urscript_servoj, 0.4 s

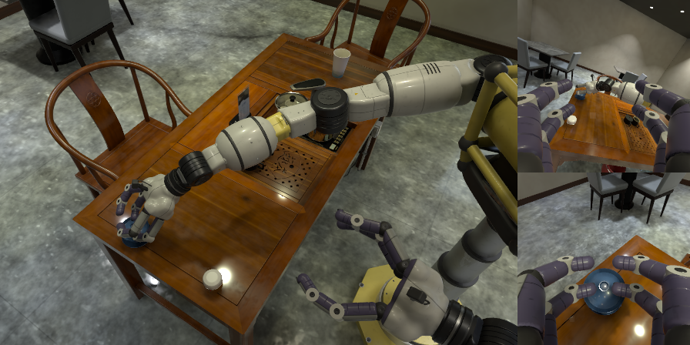R joints 80 5 -89 26 -115 31 -64, 1232 -191 847, 78 11 -62, 14 -99 0, 32, tips 29 -29 211, 29 29 211, -29 28 211, -29 -27 211. L joints 29 38 -12 138 -126 55 -56, 681 175 1209, 72 -70 -7, -63 -69 35, 129, tips 29 77 235, 29 -77 235, -29 -77 235, -29 77 235. Torso joints 603. Camera 887 515 1911, -10 -63 -77, -99 13 2
servoj([1.3934, 0.0846, -1.5481, 0.4510, -2.0080, 0.5489, -1.1250]) # right
rq_move(215) # right
set_thumb([0.029, -0.029, 0.211]) # right
set_index([0.029, 0.029, 0.211]) # right
set_middle([-0.029, 0.028, 0.211]) # right
set_ring([-0.029, -0.027, 0.211]) # right
servoj([0.5144, 0.6713, -0.2116, 2.4052, -2.1977, 0.9518, -0.9849]) # left
rq_move(92) # left
set_thumb([0.029, 0.077, 0.235]) # left
set_index([0.029, -0.077, 0.235]) # left
set_middle([-0.029, -0.077, 0.235]) # left
set_ring([-0.029, 0.077, 0.235]) # left
set_torso([0.603])

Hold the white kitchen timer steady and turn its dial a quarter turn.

servoj([1.4147, 0.1236, -1.5638, 0.5326, -2.0386, 0.5788, -1.0627]) # right
rq_move(217) # right
set_thumb([0.029, -0.028, 0.211]) # right
set_index([0.029, 0.027, 0.211]) # right
rq_move(91) # left
set_thumb([0.029, 0.078, 0.235]) # left
